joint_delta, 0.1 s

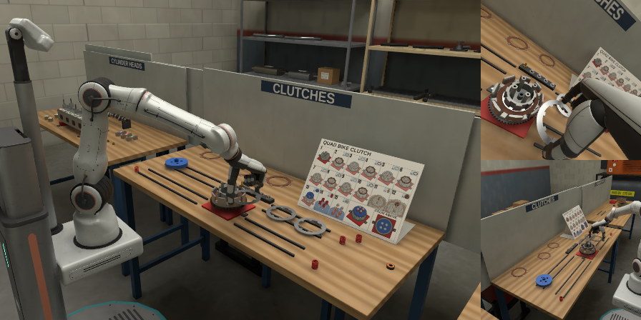R joints 45 4 110 25 51 -82, 520 -295 115, 1 0 -100, 100 1 1, 78, tips 21 -2 176, 21 132 178, 9 63 92, -14 60 81, -31 59 74. Torso joints 389. Base. Camera -361 -1243 755, 62 69 -36, 75 -66 2

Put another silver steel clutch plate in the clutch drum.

R435440525450483623484t501508501i500494501m500500500r500500500l501500500 B500500500
